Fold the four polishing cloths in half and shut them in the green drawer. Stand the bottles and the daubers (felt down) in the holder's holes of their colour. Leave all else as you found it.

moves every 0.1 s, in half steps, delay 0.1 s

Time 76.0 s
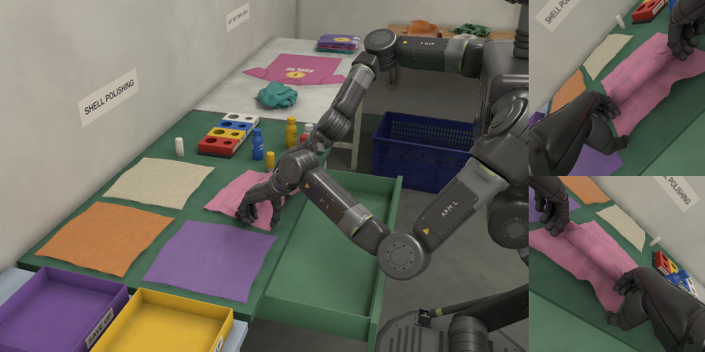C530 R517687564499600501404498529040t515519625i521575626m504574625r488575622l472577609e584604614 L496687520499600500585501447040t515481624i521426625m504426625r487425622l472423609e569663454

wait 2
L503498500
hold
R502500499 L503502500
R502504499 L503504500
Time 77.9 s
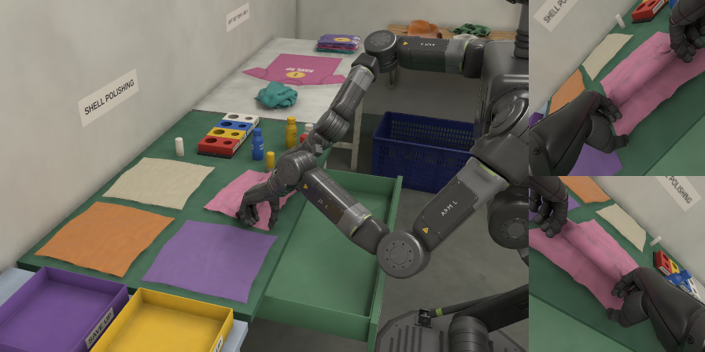C530 R515688565498600500404498529023t515526625i521562626m504567626r488562622l472568609e584605614 L495688521499600500585501447029t515479625i521436625m504435626r487437622l472434609e568663455

R498504504i500494500m500494499r500494500l500494500e498496497 L495504504t500491499i500505500m500506500r500506500l500505500
R496502505t500507499m500495500r500494499l501494500 L497502502t500493500i500505500m500506500r500506500l500505500
R495502506t500508499i500496500m500495500r500494499l501494500 L497502502t500493500i500505500m500506500r500506500l500505500
R494502505t500508499i500494500m500495500r500494500l500494500 L496504501t500494500i500506500m500506500r500506499l501505500
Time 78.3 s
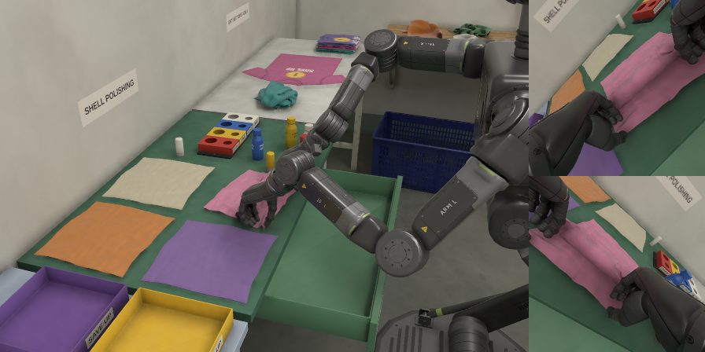C530 R515688565499600500404499529014t515529625i521556626m504559625r488555622l472560609e583604614 L494688522498600501585502447015t515471625i521442626m504440626r487445622l472440609e567663456

Rt500508499m500495500l500494500 Lt500493499i500506500m500507499r500506499l501505500
Rt500507499i500494499m500495500r500495500l500494500 L502504499t500493499i500506499m500507499r500506500l500505500
R501502502t500508500i500495499m500495500l500494500 Lt500494500i500506499m500507499l500505500
Rm500494500 Lt500495500i500506499m500501499l500505500
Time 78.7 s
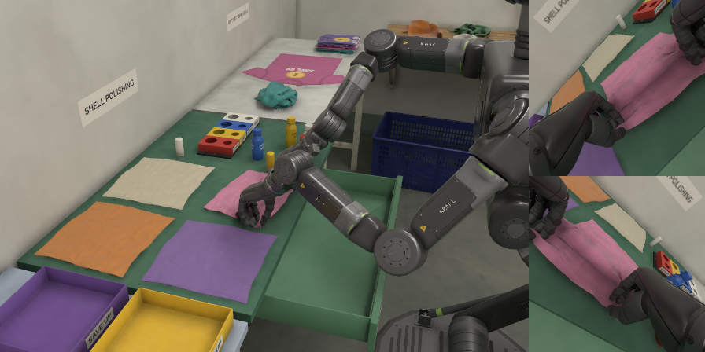C530 R514688566499600500404499529006t515531625i521551626m504554626r488549622l472553610e583604613 L493688522498600501585502447002t515464624i521448626m504446626r487452622l472447609e567663456

Rt500504499m500494499 Lt500494500
Rt501514496i500496498m500495498 Lt501490497m500504498
Rt503531488i499488494m501492495 Lt503475489i499513494m500508497
Rt505543479i497481490m501488493 Lt505461480i498522490m501512495
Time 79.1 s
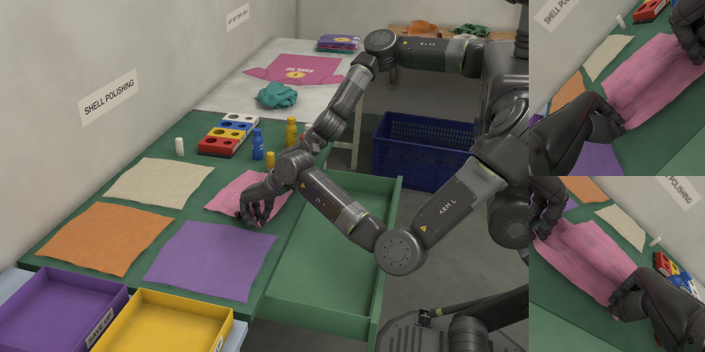C530 R514687566498600500404498529000t515534625i521545624m504550626r488547622l472549610e583604613 L493687522498600501585502447000t515463625i521449626m504448625r487453622l472451609e567663456

Rt507543476i498480489m501489493 Lt506458476i497524488m501511495
Ri500480489m501492495
Rm502493496 L500504497500500500500
Ri497480489
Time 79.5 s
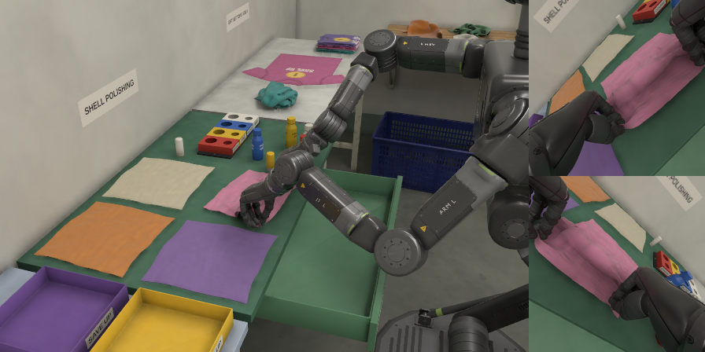C530 R514688566499600500404499529000t513542623i521545624m504547624r488547622l472549610e583604613 L493688522498600501585502447000t515461625i521449626m507451624r487453622l472451609e567663456

Rm500491495 Lt506458476i497525487m498510494
R500496500 L500498497
R502488499 L502492499
R502480499 L502484499m497511494
